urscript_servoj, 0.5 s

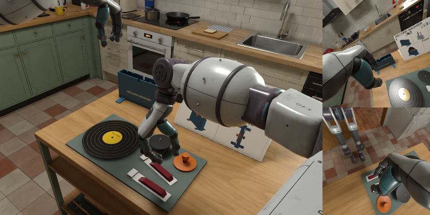R joints 108 18 -98 94 107 -85 -52, 586 53 176, 13 -46 -88, -61 66 -44, 33, tips 22 30 153, 30 83 154, 6 85 154. L joints 104 66 -64 106 69 -88 45, 705 401 429, 0 0 -100, -98 -18 0, 43, tips 22 -26 153, 30 -89 155, 6 -90 154. Torso joints 528. Base. Camera 138 -236 698, 68 48 -55, 60 -80 5
servoj([1.8824, 0.3126, -1.7059, 1.6415, 1.8638, -1.4852, -0.9097]) # right
rq_move(184) # right
set_thumb([0.022, 0.030, 0.153]) # right
set_index([0.030, 0.083, 0.154]) # right
set_middle([0.006, 0.085, 0.154]) # right
servoj([1.8188, 1.1581, -1.1176, 1.8441, 1.2005, -1.5432, 0.7900]) # left
rq_move(162) # left
set_thumb([0.022, -0.026, 0.153]) # left
set_index([0.030, -0.089, 0.155]) # left
set_middle([0.006, -0.090, 0.154]) # left
set_torso([0.528])
set_base([0.000, 0.000, 0.0000])

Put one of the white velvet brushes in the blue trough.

servoj([1.7591, 0.2639, -1.6018, 1.4948, 2.0270, -1.6728, -1.6437]) # right
rq_move(180) # right
set_thumb([0.021, 0.030, 0.153]) # right
set_index([0.030, 0.085, 0.154]) # right
set_middle([0.006, 0.086, 0.154]) # right
set_thumb([0.021, -0.026, 0.153]) # left
set_index([0.030, -0.090, 0.155]) # left
set_middle([0.006, -0.091, 0.154]) # left
set_base([0.000, 0.000, 0.0002])
